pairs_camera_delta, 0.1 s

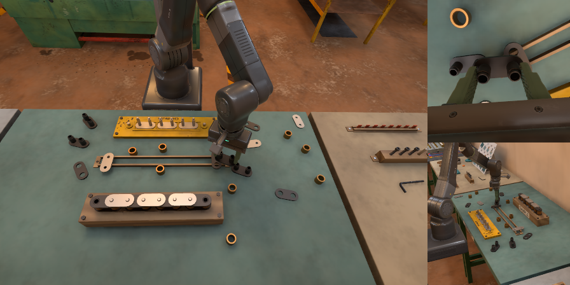R 39 41 659, -4 60 80, -92 -33 20, 57. Base. Camera 626, 5 -60 -80

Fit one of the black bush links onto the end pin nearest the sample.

position x=-25 y=-44 z=+19 rotation rx=+0.8 ry=-4.0 rz=-5.1 grip=-10 | base forward=+0 left=+0 turn_left=+0.0
